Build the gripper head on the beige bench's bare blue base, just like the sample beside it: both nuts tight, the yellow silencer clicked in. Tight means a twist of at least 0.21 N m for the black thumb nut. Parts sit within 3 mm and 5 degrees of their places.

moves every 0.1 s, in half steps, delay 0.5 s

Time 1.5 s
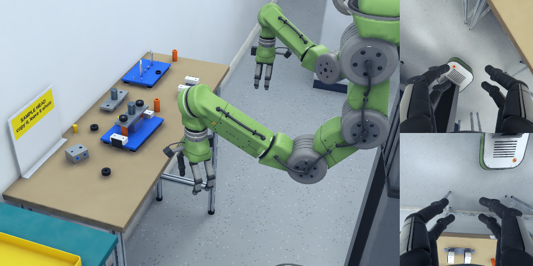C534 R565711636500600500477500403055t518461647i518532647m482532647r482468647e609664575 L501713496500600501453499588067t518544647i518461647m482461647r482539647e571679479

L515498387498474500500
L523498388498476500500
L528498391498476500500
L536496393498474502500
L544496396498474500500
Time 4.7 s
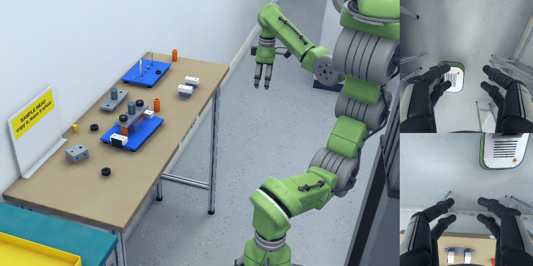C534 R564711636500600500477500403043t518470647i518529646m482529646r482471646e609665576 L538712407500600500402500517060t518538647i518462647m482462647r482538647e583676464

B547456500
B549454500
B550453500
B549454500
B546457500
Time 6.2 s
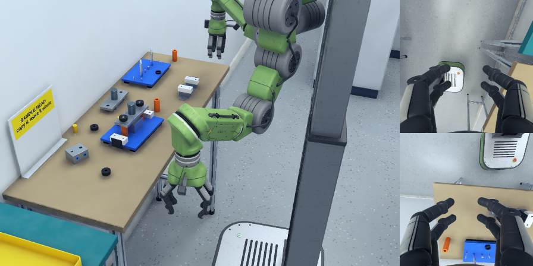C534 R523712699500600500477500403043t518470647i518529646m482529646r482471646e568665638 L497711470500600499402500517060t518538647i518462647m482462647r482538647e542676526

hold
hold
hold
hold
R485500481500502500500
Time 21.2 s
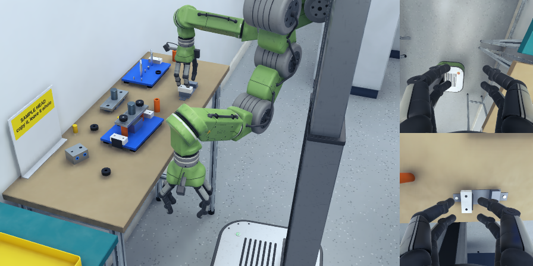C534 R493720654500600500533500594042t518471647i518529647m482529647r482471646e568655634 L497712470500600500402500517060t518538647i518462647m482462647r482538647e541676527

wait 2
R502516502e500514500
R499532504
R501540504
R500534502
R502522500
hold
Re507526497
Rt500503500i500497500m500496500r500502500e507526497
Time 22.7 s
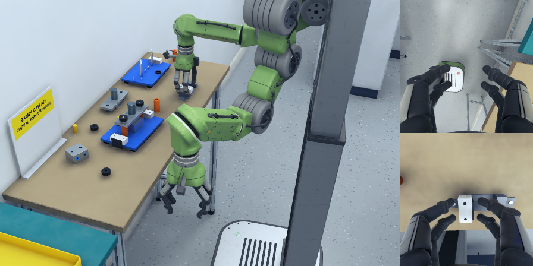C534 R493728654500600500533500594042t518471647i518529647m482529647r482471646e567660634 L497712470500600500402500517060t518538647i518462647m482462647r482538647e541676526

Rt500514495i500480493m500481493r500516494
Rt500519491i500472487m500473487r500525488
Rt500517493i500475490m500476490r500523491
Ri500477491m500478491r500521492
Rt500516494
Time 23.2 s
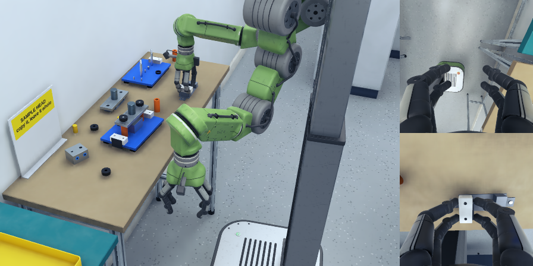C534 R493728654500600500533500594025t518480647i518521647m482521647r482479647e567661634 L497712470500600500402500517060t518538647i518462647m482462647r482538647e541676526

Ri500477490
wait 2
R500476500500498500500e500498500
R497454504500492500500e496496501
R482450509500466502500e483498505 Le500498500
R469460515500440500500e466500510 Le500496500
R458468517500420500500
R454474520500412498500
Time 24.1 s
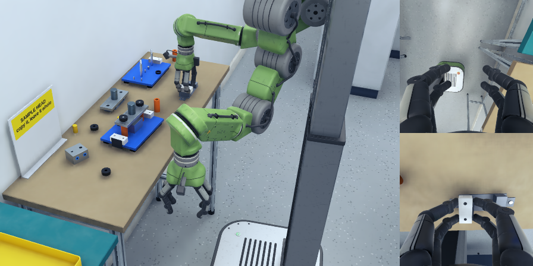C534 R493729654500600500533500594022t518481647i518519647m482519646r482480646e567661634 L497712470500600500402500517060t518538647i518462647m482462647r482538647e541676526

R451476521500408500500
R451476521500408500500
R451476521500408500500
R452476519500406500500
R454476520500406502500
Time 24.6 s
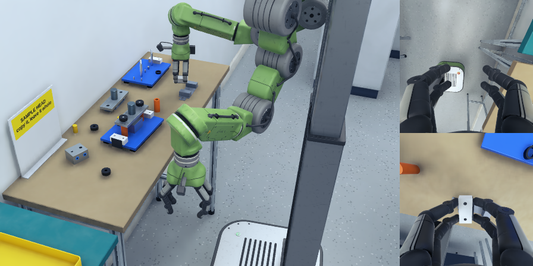C534 R487718657500600500496500600022t518481647i518519647m482519646r482480646e561661636 L497712470500600500402500517060t518538647i518462647m482462647r482538647e541676527

R454474520500408502500
R451474521500408500500
R451476521500408500500
R452476519500408502500
R454476520500406502500
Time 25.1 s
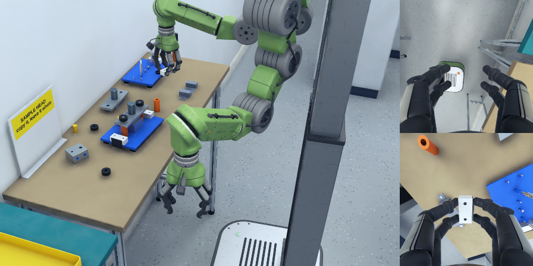C534 R474713662501600500424500565022t518481647i518519647m482519646r482480646e547660640 L497712470500600500402500517060t518538647i518462647m482462647r482538647e541676527

R454478520500406502500
R454478520502408502500
R452480519502408502500
R454486520502410500500t500515494i500478491m500479492r500520492
R462506517500424500500
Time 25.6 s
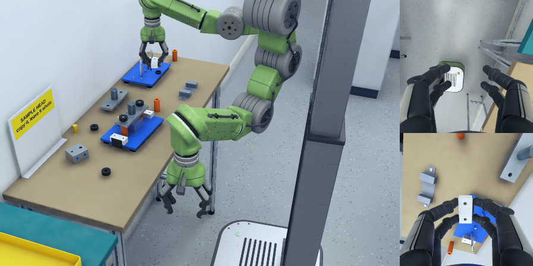C534 R461707667501600500401501487022t518481647i518519647m482519646r482480646e533658645 L497712470500600500402500517060t518538647i518462647m482462647r482538647e542676527

R473526511500442502500
R487546506500468502500
R497556504
R504564501
R504562501
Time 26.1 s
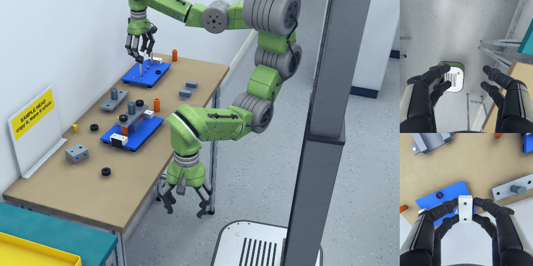C534 R448702672501600500442500418022t518481647i518519647m482519646r482480646e520654649 L497712470500600500402500517060t518538647i518462647m482462647r482538647e542676527

R504556501502500502500
R502544500
R502526498
R502508498
R504500501
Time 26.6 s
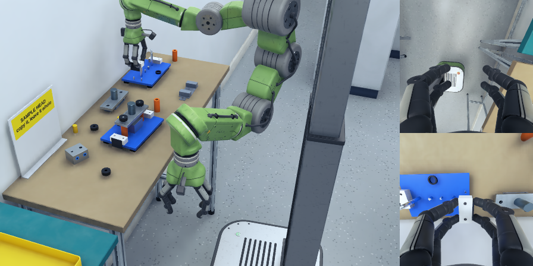C534 R444714674501600500466500406022t518481647i518519647m482519646r482480646e517657651 L497712470500600500402500517060t518538647i518462647m482462647r482538647e542676527

hold
hold
hold
hold
hold
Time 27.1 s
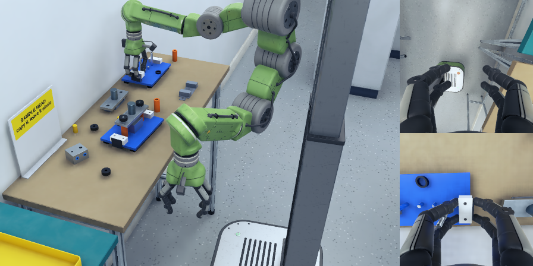C534 R444723674500600500467500406022t518481647i518519647m482519646r482480646e517660650 L497712470500600500402500517060t518538647i518462647m482462647r482538647e542676527

hold
hold
hold
R504498499
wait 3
R502504500500498500500e498488502
R504512501500494500500e498490502
R504514501e498498500
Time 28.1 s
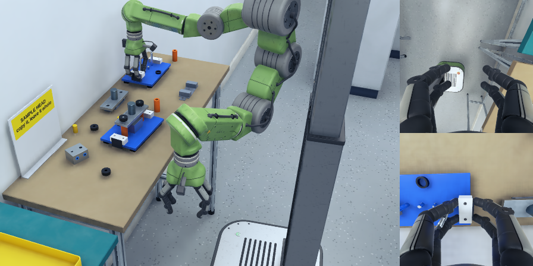C534 R444723674500600500466500406022t518481647i518519647m482519646r482480646e518661650 L497712470500600500402500517060t518538647i518462647m482462647r482538647e542676527

R504516501
R502516500
R502520498
R502512498
hold
R504502501
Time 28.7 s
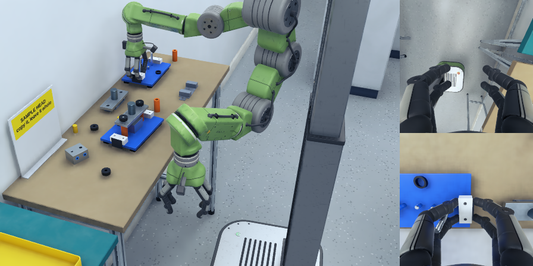C534 R444726674500600500469500405022t518481647i518519647m482519646r482480646e518660650 L497712470500600500402500517060t518538647i518462647m482462647r482538647e542676527

hold
Rt500512495i500483493m500484494r500516494
Rt500504498i500494498m500494498r500505498
Rt500499500i500501500m500501500r500499500
Rt500499500i500501500m500501500r500499500
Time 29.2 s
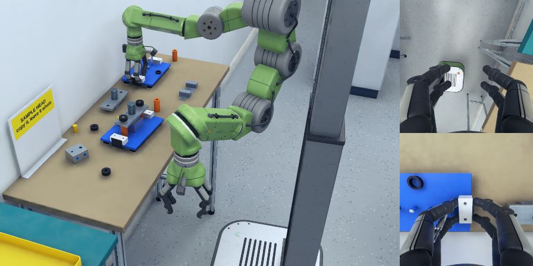C534 R444729674500600500469500405022t518481647i518519647m482519646r482480646e518660650 L497712470500600500402500517060t518538647i518462647m482462647r482538647e542676527

R504500501t500498500i500502500m500502500r500498500
Rt500498500i500502500m500502500r500498500
Rt500494500i500505500m500506500r500494500
Rt500495500m500505500r500495500
Rr500497500
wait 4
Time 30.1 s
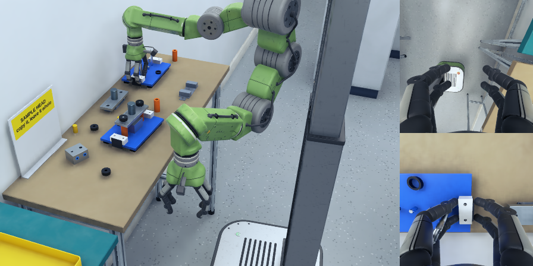C534 R444729674500600500469500405030t518477646i518523647m482523647r482476646e518661650 L497712470500600500402500517060t518538647i518462647m482462647r482538647e542676527

R502498500
R502494500
R502472500
R502450500
R502432500
R502426498
R505426495
R506432489
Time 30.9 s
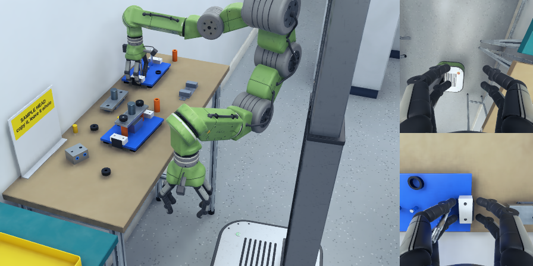C534 R444728674500600500469500405037t518473647i518527647m482526647r482473646e518660650 L497712470500600500402500517060t518538647i518462647m482462647r482538647e542676527

R514452470498498498500
R522476449
R532500425500496500500e531524463 Le500498500
R538512405500494500500e541532457
R544520396e543530455
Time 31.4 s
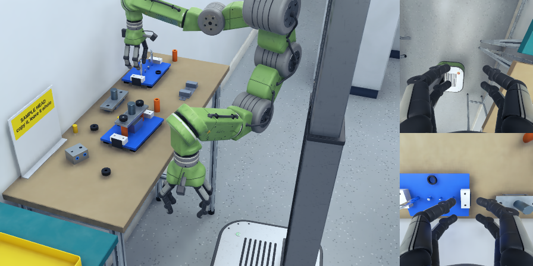C534 R444711673499600501469500405037t518473647i518527647m482526647r482473646e518656650 L497712470500600500402500517060t518538647i518462647m482462647r482538647e542676527

R542524396498496498500e543524457
R542528396498494498500e542524461
R541526398498494500500
R537524411498496500500
R530520426498496500500
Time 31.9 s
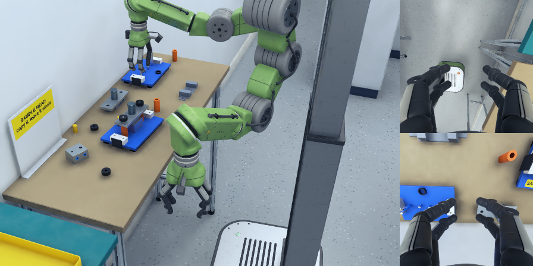C534 R451708656499600501472500404037t518473646i518527647m482526647r482473646e525659642 L497712470500600500402500517060t518538647i518462647m482462647r482538647e542675527

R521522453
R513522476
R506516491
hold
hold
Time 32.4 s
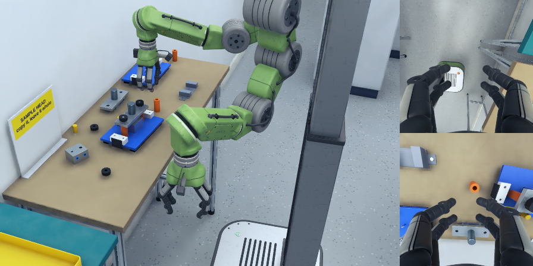C534 R461714631499600501476501403037t518473646i518527647m482526647r482473646e536665632 L497712470500600500402500517060t518538647i518462647m482462647r482538647e542675527

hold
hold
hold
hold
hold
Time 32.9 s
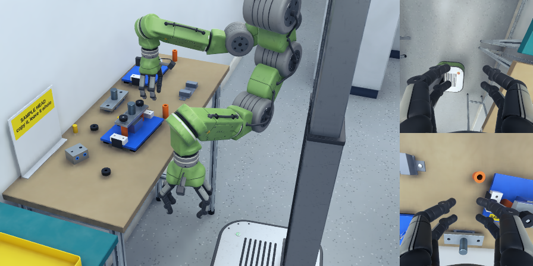C534 R462718625500600500477500403037t518473646i518527647m482526647r482473646e539667630 L496712470500600500402500517060t518538647i518462647m482462647r482538647e542675527

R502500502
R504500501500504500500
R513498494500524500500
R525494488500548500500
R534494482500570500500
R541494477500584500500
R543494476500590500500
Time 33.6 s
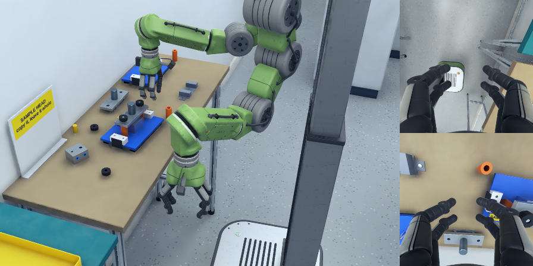C534 R462718625500600500476500403037t518473646i518527647m482526647r482473646e539667630 L497712470500600500402500517060t518538647i518462647m482462647r482538647e542675527

R541492475500590500500
R539494477498586500500e531494498
R536496480498578500500
R525506486498556500500
R516514493500532500500
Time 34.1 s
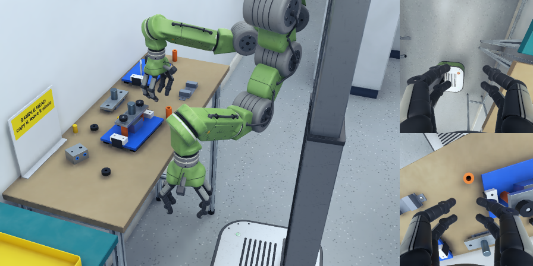C534 R470717621500600500429500429037t518473646i518527647m482526647r482473646e545665630 L497712470500600500402500517060t518538647i518462647m482462647r482538647e542675527

R508512500
R504504501
hold
hold
hold
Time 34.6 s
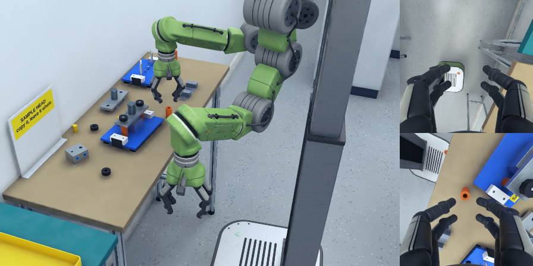C534 R477717616499600500401499485037t518473646i518527647m482526647r482473646e553664629 L497712470500600500402500517060t518538647i518462647m482462647r482538647e542675527

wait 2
R504516503500502500500
R504532503
R504540503
R502534502
R502520502
hold
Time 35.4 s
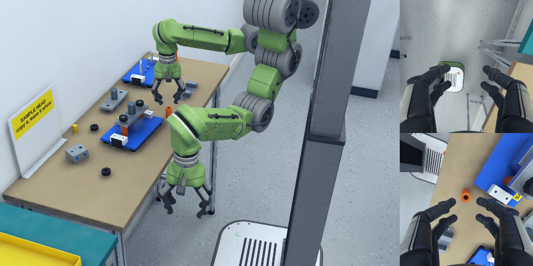C534 R478718616500600500401500488037t518473646i518527647m482526647r482473646e554664629 L497712470500600500402500517060t518538647i518462647m482462647r482538647e542675527

hold
R504498501t500503500i500497500m500497500r500502500
Rt500508500i500491500m500491500r500507500
Rt500512500i500488500m500488500r500511500
Rt500510500i500489500m500490500r500511500
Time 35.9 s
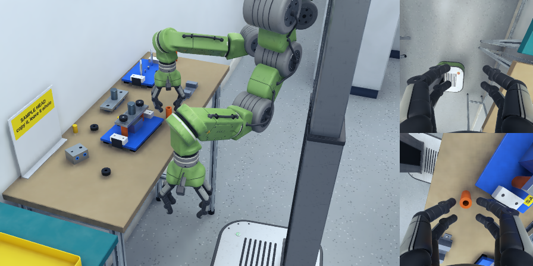C534 R478726616500600500401500489037t518473646i518527647m482526647r482473646e554667629 L497712470500600500402500517060t518538647i518462647m482462647r482538647e542675527

Rt500505500i500494500r500504500
Rt500499500i500500499r500504501
Rt500506497i500491496m500494497r500505498
Rt500511495i500484493m500487494r500512495
Rt500516494i500479492m500482492r500517492
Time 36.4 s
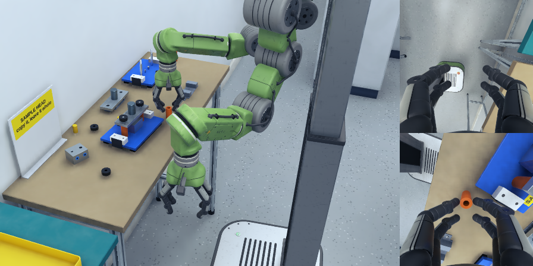C534 R478726616500600500401500489020t518482647i518518647m482518647r482481646e554667629 L497712470500600500402500517060t518538647i518462647m482462647r482538647e542675527

Ri500479492
Rm500491496r500509496
hold
Rt500512495i500481492m500493497r500507497
Rm500494497r500506497
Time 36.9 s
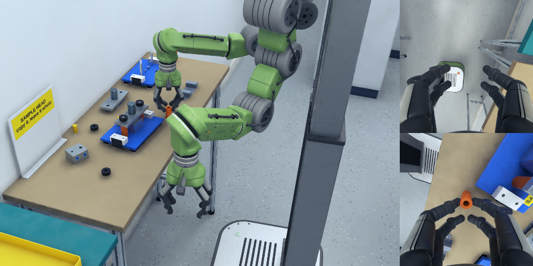C534 R478726616500600500401500489016t518484646i518516646m482507643r482491644e554667629 L497712470500600500402500517060t518538647i518462647m482462647r482538647e542675527

Rt500511496i500483494m500495498r500505498
R502496500i500484494m500496498
R502478502t500510496r500504498
R500458508
R498454524i500485494m500497498
R494462544498498500500t500510496m500497499r500503499
R487472569
R481474590r500504499
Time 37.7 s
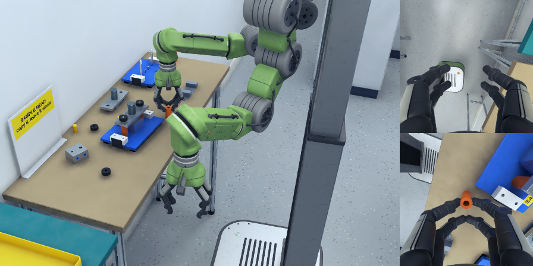C534 R478726616500600500401500489015t518485647i518516647m482505643r482493643e554667629 L497712470500600500402500517060t518538647i518462647m482462647r482538647e542675527

R479474602502498498500r500504498
R477472603
R477472603502498500500
R479474604e464492530
R479474604502498500500e461492533
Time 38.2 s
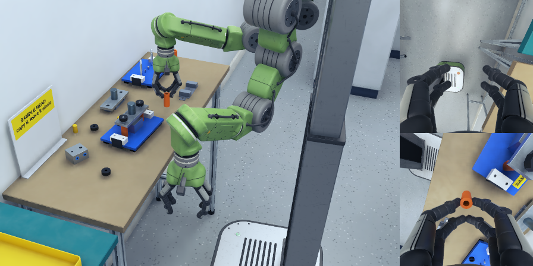C534 R475716626500600499401500488016t518485647i518516647m482505643r482492643e553663631 L497712470500600500402500517060t518538647i518462647m482462647r482538647e542675527

R479472604502498500500e459490537 Le500500500
R477470601t500509496i500486495m500497499r500503499
R479472604502498500500
R477474603502496500500
R477472603
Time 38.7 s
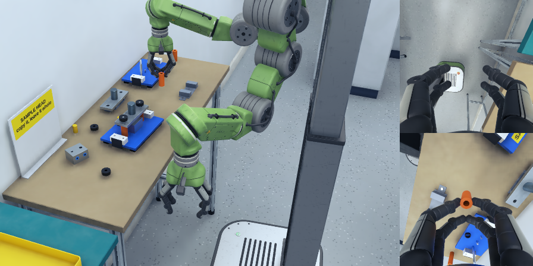C534 R469710653500600499401500486016t518485647i518516647m482505643r482492643e545660638 L497712470500600500402500517060t518538647i518462647m482462647r482538647e542675527

R477472601502498502500t500511496i500484494m500495498r500505498
R479472602502498502500
R479476600
R478480596502498502500
R481488578m500496498
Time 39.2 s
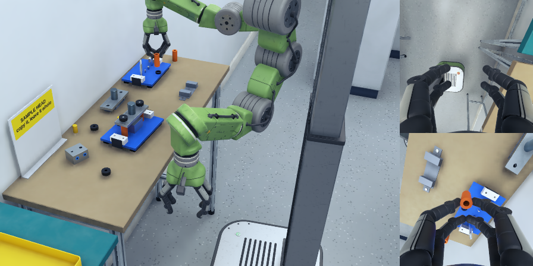C534 R463703680501600500401501484016t518485646i518516647m482505643r482492643e533656649 L497712470500600500402500517060t518538647i518462647m482462647r482538647e542675527

R487494559
R494508533
R497520514t500510496i500485494m500497498r500504498
R500518502
hold
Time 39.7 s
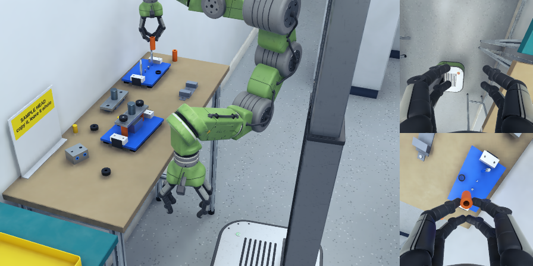C534 R457697706500600499402500482015t518485646i518516647m482505643r482492643e522647664 L497712470500600500402500517060t518538647i518462647m482462647r482538647e542675527

hold
Rt500511496i500484494m500495498r500505498
hold
hold
hold
